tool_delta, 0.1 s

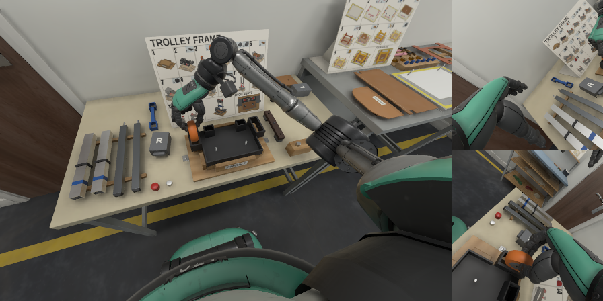R -90 354 324, 1 100 0, -96 0 -28, 18, tips 15 30 124, 24 63 125, 7 64 125, -10 42 56, -22 42 51. L -432 181 203, 4 97 25, -14 26 -96, 96, tips 15 12 123, 21 -106 124, 4 -106 125, -13 -107 122, -28 -104 102. Base. Head -17 47. Camera 1243, 4 83 55, 100 -5 0

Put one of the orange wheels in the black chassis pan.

R500499507500500500485t503523492i498487496m499488495r500500500l501499501 L500500500
